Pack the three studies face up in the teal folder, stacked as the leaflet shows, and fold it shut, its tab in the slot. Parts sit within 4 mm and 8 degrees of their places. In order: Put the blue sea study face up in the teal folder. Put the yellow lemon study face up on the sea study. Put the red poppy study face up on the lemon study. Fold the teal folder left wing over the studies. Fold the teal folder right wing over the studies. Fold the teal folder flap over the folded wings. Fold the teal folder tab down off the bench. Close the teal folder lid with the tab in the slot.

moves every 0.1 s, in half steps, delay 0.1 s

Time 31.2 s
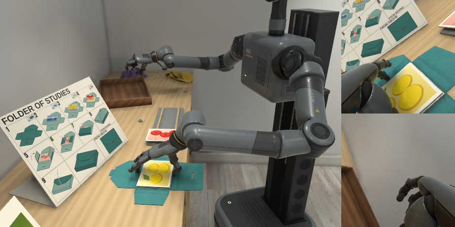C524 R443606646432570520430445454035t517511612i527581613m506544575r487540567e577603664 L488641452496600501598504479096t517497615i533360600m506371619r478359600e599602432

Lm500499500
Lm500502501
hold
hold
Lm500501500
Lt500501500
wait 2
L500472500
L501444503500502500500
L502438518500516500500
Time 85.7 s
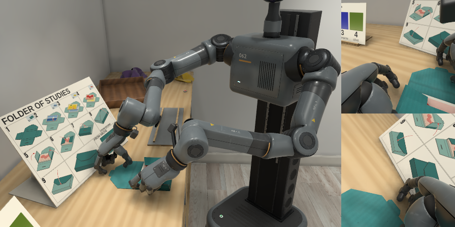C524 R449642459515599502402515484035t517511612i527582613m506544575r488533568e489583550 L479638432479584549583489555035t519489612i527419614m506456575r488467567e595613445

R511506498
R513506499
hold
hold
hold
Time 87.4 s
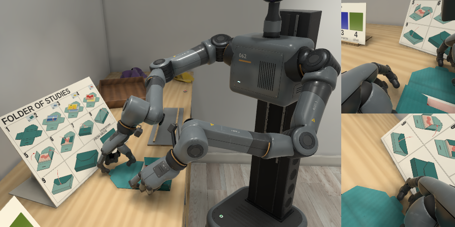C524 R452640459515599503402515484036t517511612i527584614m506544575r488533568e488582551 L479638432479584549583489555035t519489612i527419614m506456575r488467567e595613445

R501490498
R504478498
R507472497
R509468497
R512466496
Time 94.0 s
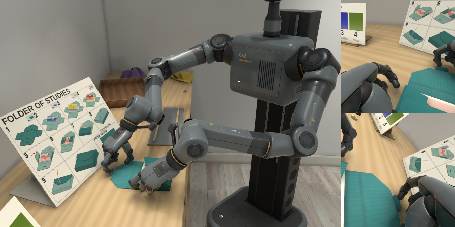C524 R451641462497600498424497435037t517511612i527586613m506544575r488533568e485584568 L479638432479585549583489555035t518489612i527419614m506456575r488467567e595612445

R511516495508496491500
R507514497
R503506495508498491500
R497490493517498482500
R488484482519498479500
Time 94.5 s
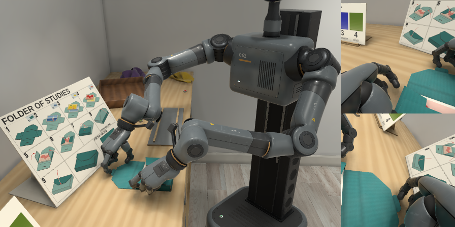C524 R451640461506600505424508435036t517511612i527584613m506544575r488533568e485582564 L479638432479585549583489555035t518489612i527419614m506456575r488467567e595612445

R481486466513496484500
R483494467507498493500
R489498483504500498500
R494500498 L500508500
L499508502
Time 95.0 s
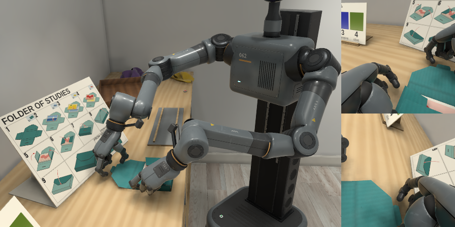C524 R448639456513598512426518435035t517511612i527582613m506544575r488533568e487580553 L479638432479584549583489555035t519489612i527419614m506456575r488467567e595612445

hold
hold
R503512509
R506522520500502500500
R511520524498502503500 L501510498
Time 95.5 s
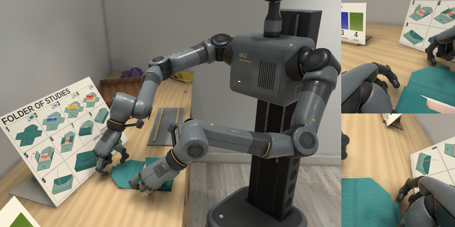C524 R449641459513599511425517436035t517511612i527582613m506544575r488533568e487581556 L479638432479584549583489555035t518489612i527419614m506456575r488467567e595612445

R513512520494500506500e490500541
R510510514487500513500e490504544
R504510505482500520500 L500508500
R502508501488500514500
hold
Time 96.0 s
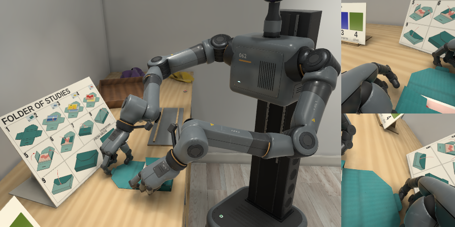C524 R450642462501600501424502435035t517512612i527582614m506544575r488533568e485583566 L479638432479585549583489555035t518489612i527419614m506456575r488467567e595612445

R501506498499500502500
hold
hold
R501504498496498502500
R503504499493498507500
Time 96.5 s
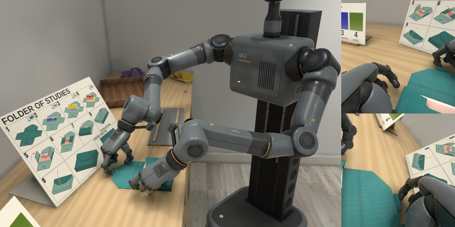C524 R450642461500600500424500435035t517512612i527583614m506544575r488533568e485583567 L479638432479584549583489555035t519489612i527419614m506456575r488467567e595613445

R504502498492500509500
R507502497493500507500
R508502498494500506500
R508504498496500507500
R509504497
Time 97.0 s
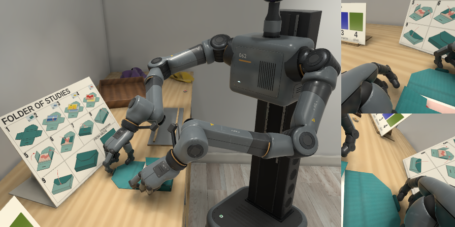C524 R452642461493600494424491435034t517512612i527583614m506544575r488533568e485585570 L479638432479584549583489555035t519489612i527419614m506456575r488467567e595613445

R509504497
R508502496502500497500
R508502496504498493500
R505504496508498491500
R505504496509500489500
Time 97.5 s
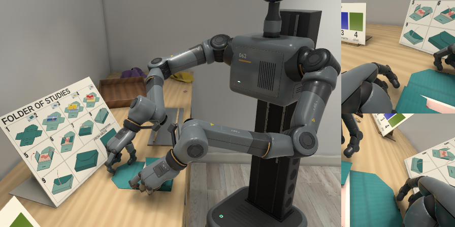C524 R453642461496600497424496435036t517511612i527583614m506544575r488533568e485584569 L479638432479585549583489555035t519489612i527419614m506456575r488467567e595613445

R502506497509500489500
R502506497508498491500
hold
hold
R500506500501500498500
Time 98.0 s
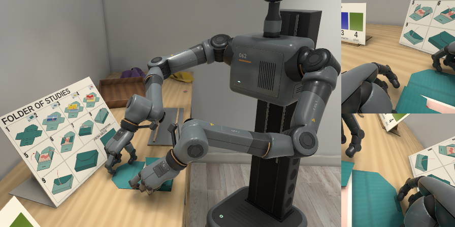C524 R454642461502600502424503435035t517511612i527583613m506544575r488533568e485583566 L479638432479584549583489555035t519489612i527419614m506456575r488467567e595613445

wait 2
R497498498505500496500
R492488497508500491500
R484484495510500488500
R479484488512500486500
R477492477510500488500
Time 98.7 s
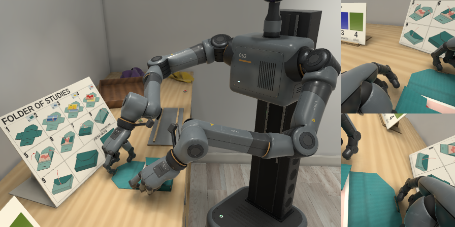C524 R451639460511599509425514435035t517511612i527582613m506544575r488533568e485580560 L479638432479585549583489555035t519489612i527419614m506456575r488467567e595613445

R479500470507500493500
R488502478504500498500
hold
R498502499500500500500
hold
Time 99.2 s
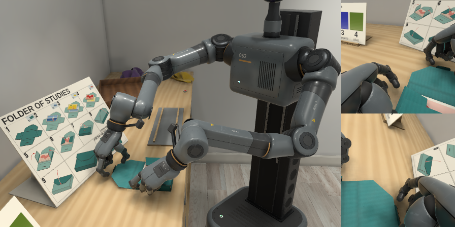C524 R449639456514598513426519436035t517511612i527582613m506544575r488533568e487579552 L479638432479584549583489555035t519489612i527419614m506456575r488467567e595613445

hold
R503510499501500498500
R506516502502500497500
R509514501
R513502499500500500500e497494505
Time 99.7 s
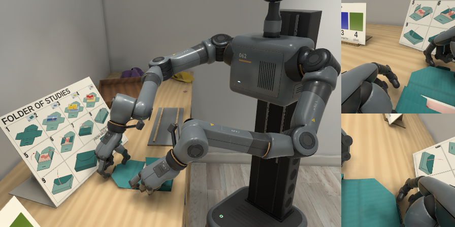C524 R450641456516598514426521436035t517511612i527582613m506544575r488533568e488580552 L479638432479584549583489555035t519489612i527419614m506456575r488467567e595613445

R517480497496500507500
R523458498491500511500
R533450498493500507500
R541450496
R552454494 L503508499
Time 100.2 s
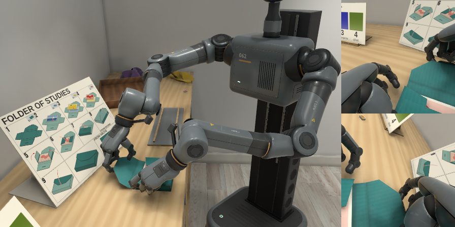C524 R457632456510599509425513435035t517511612i527582614m506544575r488533568e485577558 L479638432479585549583489555035t518489612i527419614m506456575r488467567e595613445

R559464494 L507506500
R564474497 L510506499500502500500
R568486499 L510504499
R570502503e499496502
R567514508e499502504 L504504498497500501500
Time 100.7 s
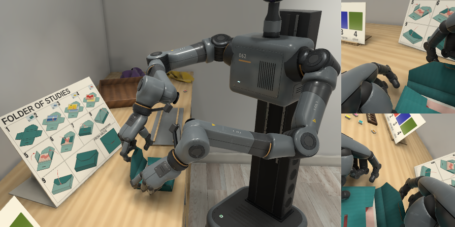C524 R474625455510599509425513435035t517511612i527582613m506544575r488533568e485575559 L480638432480584550584488554035t519489612i527419614m506456575r488467567e596613445

R555522507
R547528505
R536530504 L501504498
R526528505
R514518504
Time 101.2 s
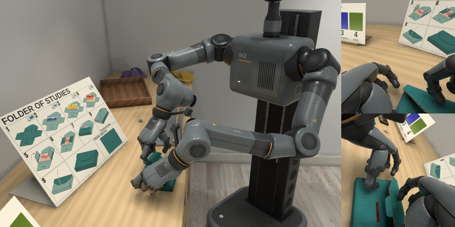C524 R487630456510599509425513435036t517511612i527583613m506544575r488533568e485579559 L480638432479585549584489554036t519489612i527419614m506456575r488467567e597613445

R504508501
hold
hold
R502504501 L504504498
R504508501 L507504497
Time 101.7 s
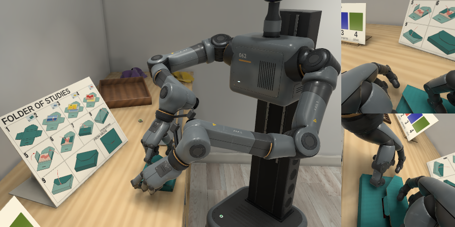C524 R488632457510599509425514435035t517511612i527582613m506544575r488533568e485579559 L480638432479585549584489554035t519489612i527419614m506456575r488467567e597613445

hold
hold
hold
L507504497
hold
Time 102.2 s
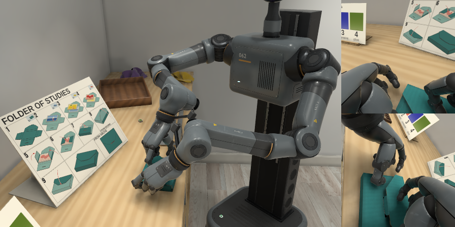C524 R488633457511599509425514435035t517511612i527582613m506544575r488533568e485580559 L481638432479585549584489554035t519489612i527419614m506456575r488467567e597613445

L507504497
hold
hold
hold
R500504500
R500508500
